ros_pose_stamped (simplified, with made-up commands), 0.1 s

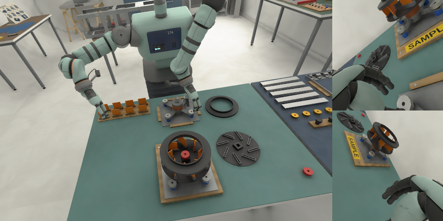R 529 -334 172, 0 0 -100, 87 49 0, 42, tips 13 12 104, 20 66 105, 6 67 105. L 475 64 71, 0 1 -100, -89 -46 0, 37, tips 16 -14 105, 21 -63 105, 5 -64 105. Base. Camera 1098 -89 644, -74 3 -67, 13 99 -10
right_pose: {position: {x: 0.5294, y: -0.3337, z: 0.1721}, orientation: {x: -0.506, y: -0.863, z: 0.000, w: 0.001}}
right_gripper: {position: 0.0415}
right_thumb: {thumb_x: 0.0126, thumb_y: 0.0123, thumb_z: 0.1044}
right_index: {index_x: 0.0201, index_y: 0.0662, index_z: 0.1054}
right_middle: {middle_x: 0.0056, middle_y: 0.0666, middle_z: 0.1054}
left_pose: {position: {x: 0.4748, y: 0.0645, z: 0.0711}, orientation: {x: -0.855, y: 0.518, z: 0.002, w: 0.002}}
left_gripper: {position: 0.0369}
left_thumb: {thumb_x: 0.0162, thumb_y: -0.0143, thumb_z: 0.1045}
left_index: {index_x: 0.0212, index_y: -0.0633, index_z: 0.1051}
left_middle: {middle_x: 0.0052, middle_y: -0.0643, middle_z: 0.1052}
base: {forward: 0.0000, left: 0.0000, turn_left: 0.000}

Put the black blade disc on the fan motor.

right_pose: {position: {x: 0.5292, y: -0.3335, z: 0.1722}, orientation: {x: -0.506, y: -0.863, z: 0.000, w: 0.000}}
right_gripper: {position: 0.0414}
right_thumb: {thumb_x: 0.0128, thumb_y: 0.0124, thumb_z: 0.1044}
right_index: {index_x: 0.0198, index_y: 0.0665, index_z: 0.1054}
right_middle: {middle_x: 0.0055, middle_y: 0.0664, middle_z: 0.1053}
left_pose: {position: {x: 0.4817, y: 0.0783, z: 0.1227}, orientation: {x: -0.856, y: 0.518, z: 0.002, w: 0.002}}
left_gripper: {position: 0.0414}
left_thumb: {thumb_x: 0.0132, thumb_y: -0.0116, thumb_z: 0.1047}
left_index: {index_x: 0.0201, index_y: -0.0665, index_z: 0.1054}
left_middle: {middle_x: 0.0058, middle_y: -0.0662, middle_z: 0.1056}
base: {forward: 0.0000, left: -0.0001, turn_left: -0.001}
